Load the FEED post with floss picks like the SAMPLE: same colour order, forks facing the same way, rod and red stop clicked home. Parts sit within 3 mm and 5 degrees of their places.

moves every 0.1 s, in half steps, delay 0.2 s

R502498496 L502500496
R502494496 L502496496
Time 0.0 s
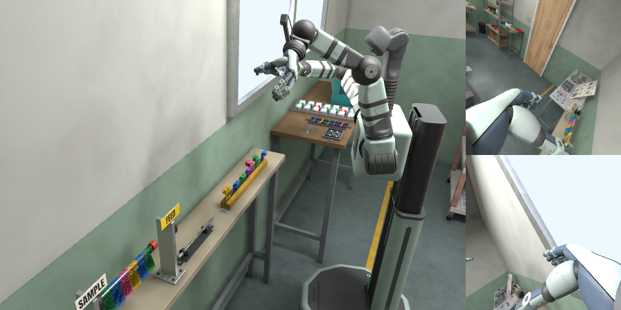C529 R540618646491504400403477508081t513490603i518589604m503590605r489590602e635636714 L524582508414543471455464582081t513510603i518411604m503411605r489410602e606588554

R502482496e498484499 L504484497e497484501
R503468499e498466499 L504468497e500466500
R504456497e498456499 L505456496e495460502
R504446497e496454498 L503448495e483466506
R502450496e496456498 L502452496e486466504
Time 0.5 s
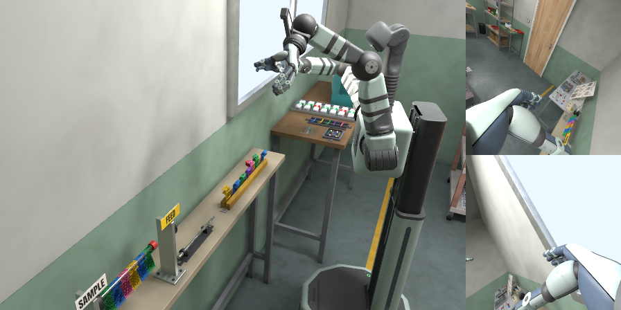C529 R540611646491504400403477508081t513490603i518589604m503590605r489590602e635629714 L524576508414543471455464582081t513510603i518411604m503411605r489410602e605583554

R500458496e496460500 L499460497e495462502
R502460496e497460501 L502460496e497460501
R504458497e498458499 L504460497e497460501
R504460497e498460499 L504462497e498460499
R504460497e497460501 L505460496e497460501
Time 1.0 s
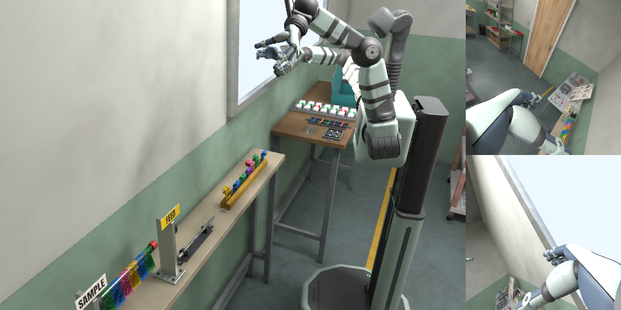C529 R540600646491504400403477508081t513490603i518589604m503590605r489590602e635620714 L524565508414543471455464582081t513510603i518411604m503411605r489410602e604574555

R502464496e497460501 L503464495e501458498
R502476496e497468501 L502476496e508460493
R502490496 L502492496
hold
hold
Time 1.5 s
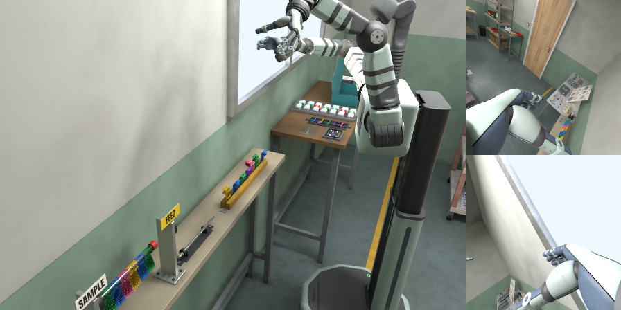C529 R540592646491504400403477508081t513490603i518589604m503590605r489590602e635610714 L524556508414543471455464582081t513510603i518411604m503411605r489410602e605563554

hold
hold
hold
Rr500497501
Ri501500500m501500500r500480499
Ri502500500r501451484
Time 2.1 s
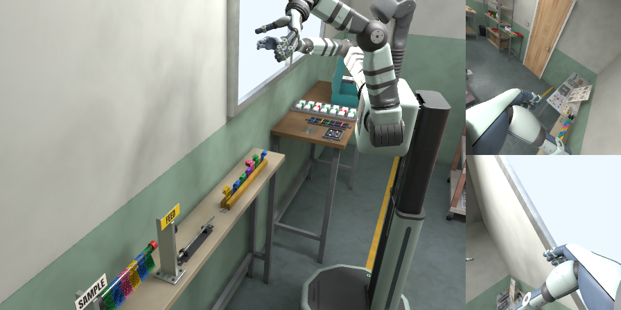C529 R540592646491504400403477508081t513490603i518589604m503590605r489590602e635610714 L524556508414543471455464582081t513510603i518411604m503411605r489410602e605562554

Rm502500500r502450462
Rr502468458
hold
hold
Rr500500495
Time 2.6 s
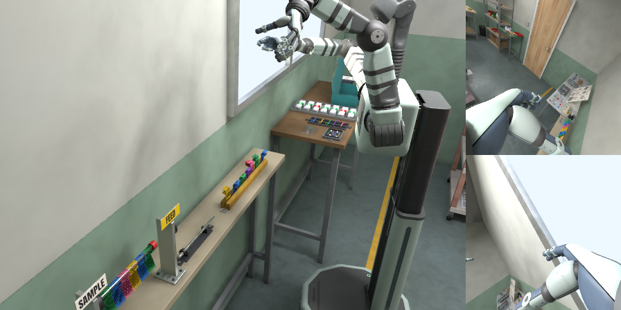C529 R540592646491504400403477508081t513490603i520589604m505590605r491533564e635610714 L524556508414543471455464582081t513510603i518411604m503411605r489410602e605562554

R503506495503502499500t500502501i500495501m500498500r500501496
R507530492512508495500t500506501i500491501m500494500
R509556487523516488500t500509501i500489501m500491500
R512576482530524482500t500510501i500490500m500489500
R514592478537530479500t500510500i500490500m500489500
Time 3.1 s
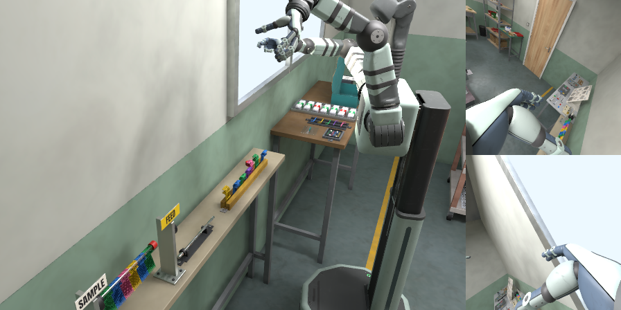C529 R540595645488508401403478510081t513492604i520584605m505587605r491534556e636610714 L524556508414543471455464582081t513510603i518411604m503411605r489410602e605562554

R515596476539530478500t500511500i500490500m500489500
R514596475540530477500t500511500i500489500m500489500
R511596476540532477500t500511500i500496500m500489500
R511594476540532477500t500509500i500496500m500495500
R511594476540530477500t500503500i500497500m500495500
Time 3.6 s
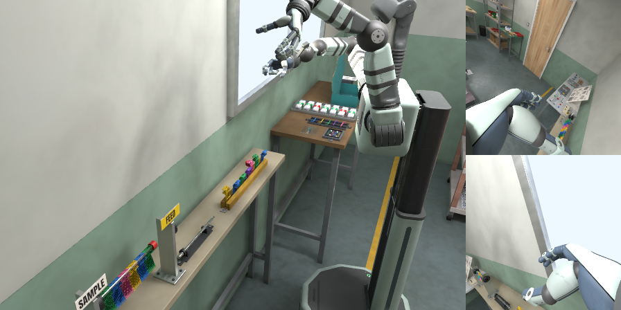C529 R543624640468547418406492532045t513510605i520566606m505568605r491534555e639601711 L524556508414543471455464582081t513510603i518411604m503411605r489410602e605562554

R511592476539530478500t500503500
R512596475539530478500t500508499i500495499m500494499e402406380
R510596474539530478500t500499500i500499500m500499500e379434362
R507596474538530477500t500499500e375460342
R509592475534528480500t500498500e389484329
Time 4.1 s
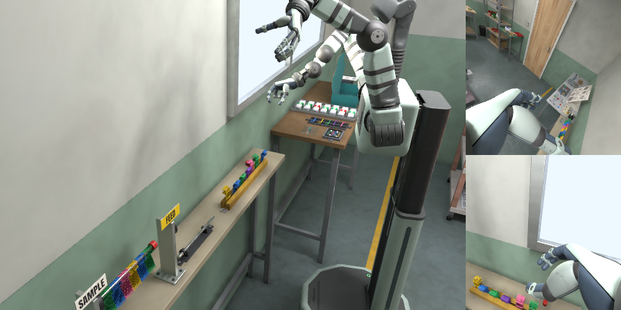C529 R545648636462577448416494554032t513517605i520562605m505561605r491534555e623580692 L524556508414543471455464582081t513510603i518411604m503411605r489410602e605562554

R509574480528522486500
R508554486522516489500
R507528495510510494500
hold
hold
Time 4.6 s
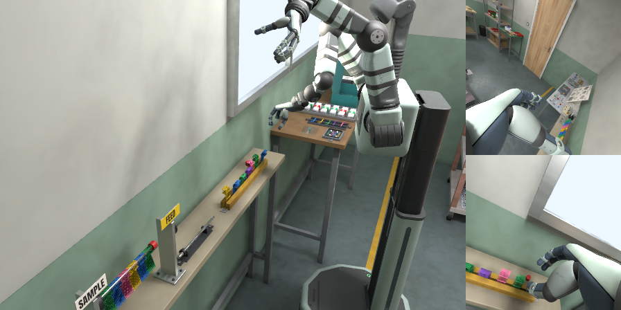C529 R547671631468593482428489569032t513517604i520562606m505561605r491534555e598577653 L523557507414543472455464582081t513510603i518411604m503411605r489410602e606562554

hold
hold
hold
hold
hold
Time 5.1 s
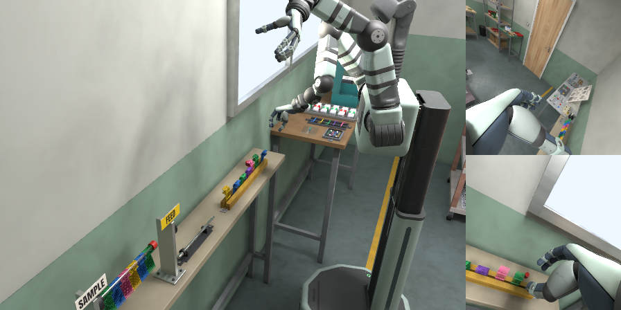C529 R547672631469593483429489570032t513517604i520562606m505561605r491534555e597577651 L524556508414543471455464582081t513510603i518411604m503411605r489410602e606562554

hold
R503498499501500498500
B501504500
R503500499 B503511500
B505519500
